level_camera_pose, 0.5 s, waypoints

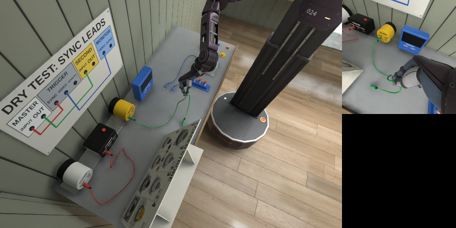R 101 711 515, 7 87 -48, -85 31 43, 0, tips 11 32 105, 20 38 104, 3 42 106, -8 36 47, -18 35 43. Base. Camera 1644, 4 87 49, 100 -5 0
R525678379507587452415531543000t500500500i500500500m500500500r500500500l500500500 B500500500

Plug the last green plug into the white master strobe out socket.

R528690392505593463415523547000t503518494i497495498m502491495
